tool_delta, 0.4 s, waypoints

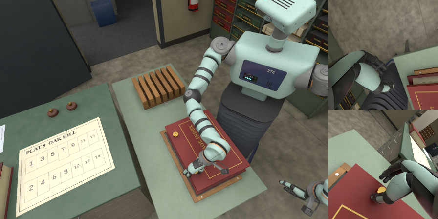R 60 822 263, 0 100 1, -96 0 -28, 36, tips 13 14 104, 17 62 105, 4 63 105. L 385 728 180, -49 61 62, -62 -74 24, 30, tips 12 -18 104, 17 -60 105, 3 -60 105. Base. Camera 1736, -7 78 62, 100 9 0

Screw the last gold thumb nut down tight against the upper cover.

R499522500500500467497t499504500i500500500m500500500 L500500500t500500500i500500500m500500500 B500500500
